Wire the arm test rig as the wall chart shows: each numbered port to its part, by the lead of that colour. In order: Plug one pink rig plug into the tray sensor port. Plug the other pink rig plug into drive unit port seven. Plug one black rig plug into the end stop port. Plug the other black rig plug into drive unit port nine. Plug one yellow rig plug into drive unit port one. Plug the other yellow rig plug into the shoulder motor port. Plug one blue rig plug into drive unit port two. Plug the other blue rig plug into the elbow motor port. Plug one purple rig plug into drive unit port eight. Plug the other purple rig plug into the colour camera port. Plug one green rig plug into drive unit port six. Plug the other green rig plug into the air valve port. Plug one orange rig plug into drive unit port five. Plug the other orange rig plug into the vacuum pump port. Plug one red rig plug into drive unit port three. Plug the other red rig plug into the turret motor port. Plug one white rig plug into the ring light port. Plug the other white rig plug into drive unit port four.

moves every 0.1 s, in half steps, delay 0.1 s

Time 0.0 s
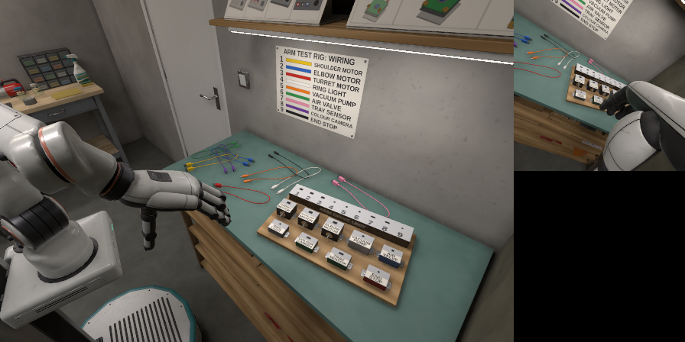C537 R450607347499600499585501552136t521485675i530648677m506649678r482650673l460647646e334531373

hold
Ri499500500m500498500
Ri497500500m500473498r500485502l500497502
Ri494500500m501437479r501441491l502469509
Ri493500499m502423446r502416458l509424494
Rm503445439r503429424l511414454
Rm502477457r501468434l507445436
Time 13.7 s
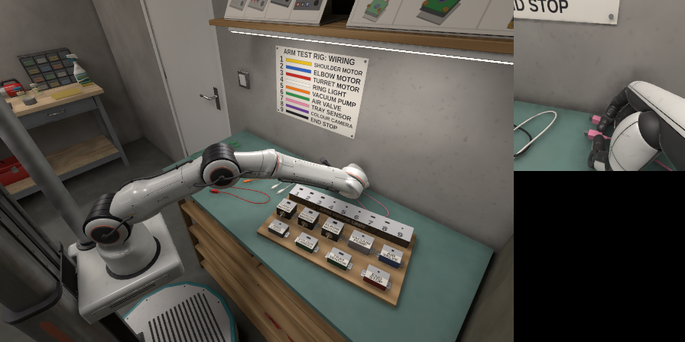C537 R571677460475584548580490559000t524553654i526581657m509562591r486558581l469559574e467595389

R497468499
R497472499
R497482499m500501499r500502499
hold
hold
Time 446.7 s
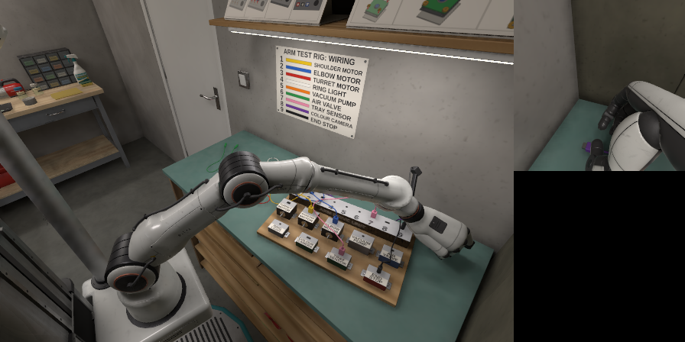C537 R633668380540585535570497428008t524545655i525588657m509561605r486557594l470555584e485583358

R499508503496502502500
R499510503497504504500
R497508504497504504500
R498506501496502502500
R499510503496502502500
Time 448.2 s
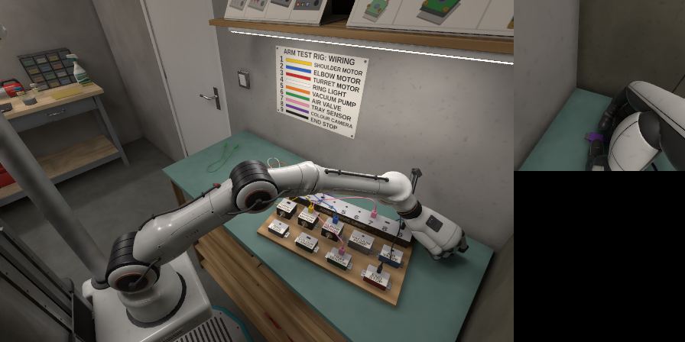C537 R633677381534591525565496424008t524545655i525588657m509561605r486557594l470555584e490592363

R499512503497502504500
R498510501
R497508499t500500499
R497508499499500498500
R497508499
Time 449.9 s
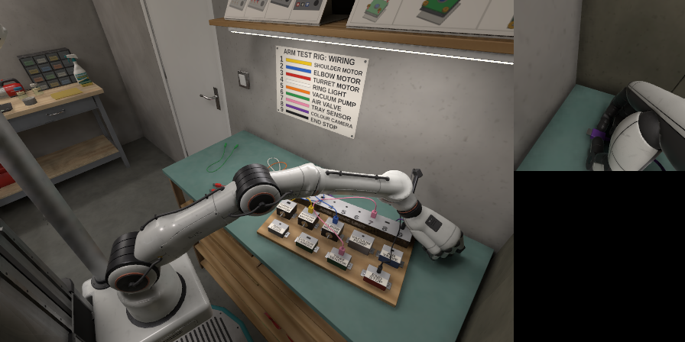C537 R633679382532592523563497423001t525550654i526582656m509561604r486557593l470556584e491596364

R497478499m500500495r500500496l501501496
R497470499t501519491i502481490m500500496r500500496
R499466498t501515493i502485492m500500496r500501496l500501497
R499470498t501511495i502489494m500500496r500501496l500501497
R500480500t501510496i502490495m500500496r500501496l500501497
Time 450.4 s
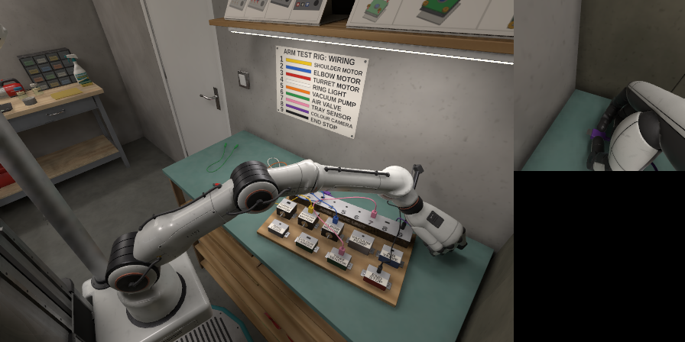C537 R633674381533592523564496423000t524550654i526582657m509562597r486557586l470557578e490593364

R498492501m500500496r500501496l500501497
Rm500501496r499501496l500501497
hold
R497494499m500502498r499502498
R491480500503506496500
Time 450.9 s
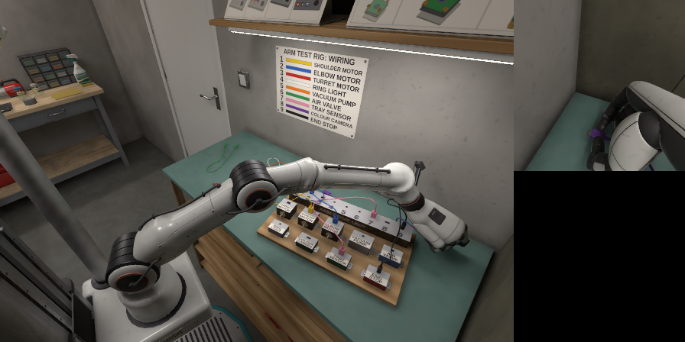C537 R633671382533592523564496423001t524550655i526582657m509563590r486559580l469559573e490593364

R483462502504512495500
R474440507506516495500t501511495i502488494r500502499
R468426508507520492500
R458412515509528491500t502513494i503486493
R450400521508534494500t502515493i503485492
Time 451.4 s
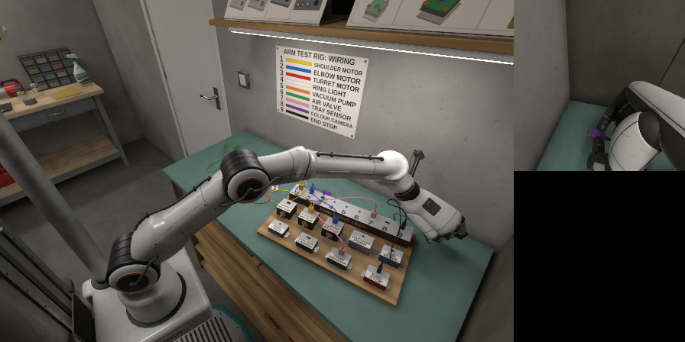C537 R629659383540589523554497416001t524550655i526582657m509564589r486561579l469559572e484584364

R443392534506534495500t502518491i503483490
R436390542504534495500t502520490i503481489
R430394548502528499500t503522489i505479488
R424400549501524502500
R409414543499526503500t503521489i502479487
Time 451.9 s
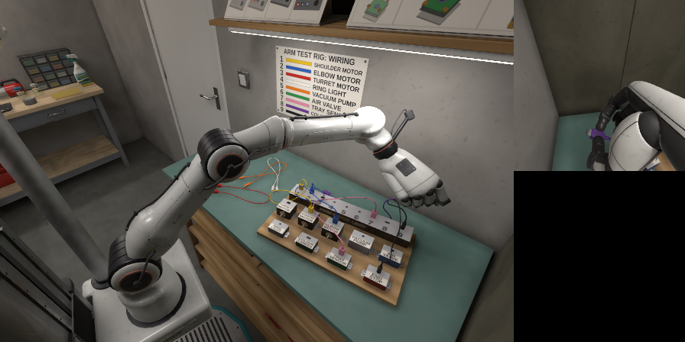C537 R614631391552584514527500404001t524551654i528582657m509564589r486561579l469559572e473573370

R395432537500532504500
R387466521505544506500
R384496506511556508500
R397518493520556512500
R409526484532552517500
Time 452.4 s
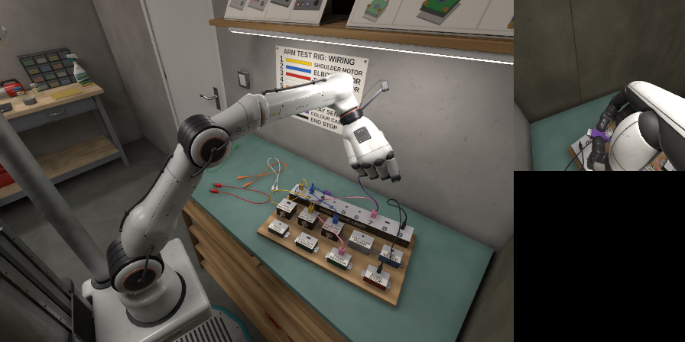C537 R586617398553585499491505401001t524551655i526582657m509564589r486561579l469559572e464567376

R421526478541544522500
R431524475547536525500
R435524475551530528500
R435524475552528531500
R433524476550526535500
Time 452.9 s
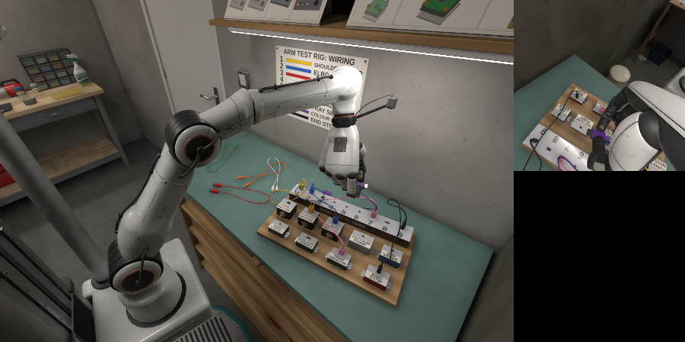C537 R565625393539591515451534420001t524551655i526582657m509564589r486561579l469559572e460561367

R433524476549526538500
R439524478549526538500
R446522478550524535500
R454520481550524535500
R460518480550526535500
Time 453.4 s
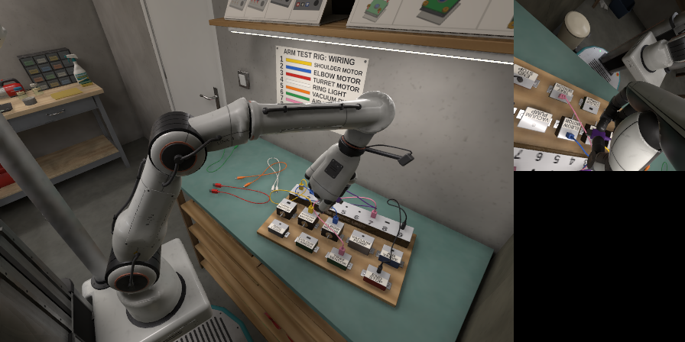C537 R547632389520585548422543455001t524551655i526582657m509564589r486561579l469559572e457556354

R466518482546528537500
R467516484544528540500
R466516486541530540500
R467516488538532539500
R467516488537540533500
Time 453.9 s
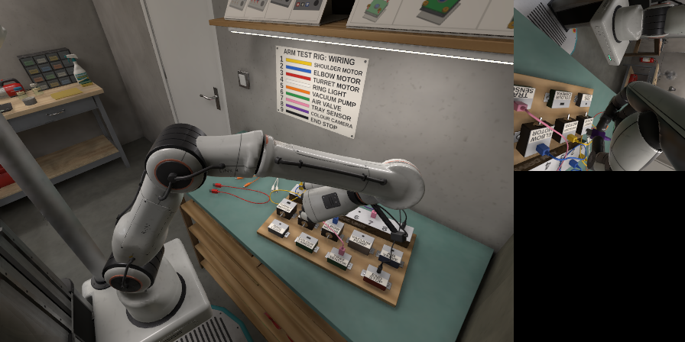C537 R537636387511564576403523495001t524551655i526582657m509564589r486561579l469559572e461558343

R470514491533546525500
R474508493532548515500
R482506496531548507500
R487512496528544501500
R490520498524536499500
